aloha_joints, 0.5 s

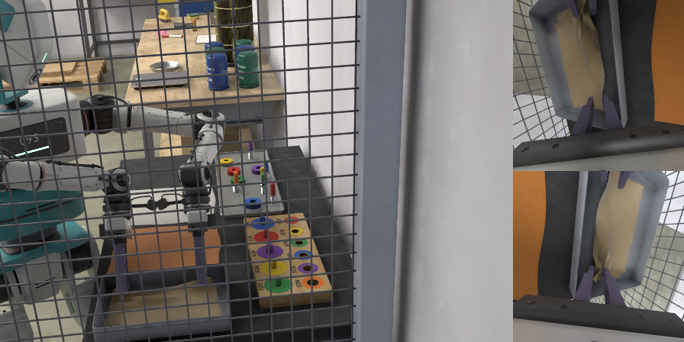R joints 99 -11 -111 83 77 -87 38, 472 50 883, 42 -27 -87, 73 -46 50, 22. L joints 74 54 -80 100 72 -59 -74, 573 211 883, 42 -26 -87, -74 46 -50, 22. Torso joints 349. Base. Camera 1752 -500 1756, -73 55 -40, 62 79 -5
[1.284, 0.943, -1.403, 1.754, 1.258, -1.032, -1.289, 0.17, 1.721, -0.197, -1.937, 1.457, 1.341, -1.514, 0.670, 0.17, 0.349, 0.000, 0.000, 0.000]

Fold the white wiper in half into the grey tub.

[1.311, 0.988, -1.379, 1.809, 1.289, -1.074, -1.286, 0.17, 1.755, -0.205, -1.893, 1.479, 1.371, -1.557, 0.679, 0.17, 0.349, 0.000, 0.000, 0.000]
